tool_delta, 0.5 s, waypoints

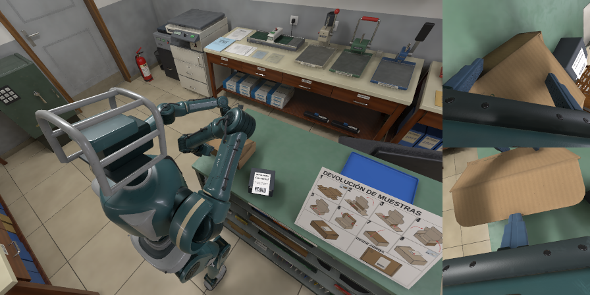R -128 774 647, 39 77 50, 79 0 -62, 0. L 17 834 782, 40 80 -44, 11 -52 -84, 106. Base. Camera 1786, -8 76 64, 100 10 0

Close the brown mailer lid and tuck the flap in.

R494503540500501501500 L497505500498498498499 B500500500
